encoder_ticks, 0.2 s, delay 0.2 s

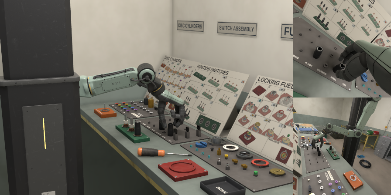R joints 105 7 95 13 -68 -22, 1 -535 879, 0 0 -100, 10 -100 0, 34, tips 20 29 149, 31 83 150, 8 83 149, -13 48 80. Torso joints 757. Base. Camera -1456 63 1347, 92 -31 -22, -32 -95 -1
3242,2129,3131,2200,1279,1802,34,20,29,149,31,83,150,8,83,149,-13,48,80,757,0,0,2048

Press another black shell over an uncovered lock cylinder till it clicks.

3243,2127,3127,2201,1285,1800,34,19,30,149,31,83,150,9,83,149,-13,48,80,757,0,0,2048
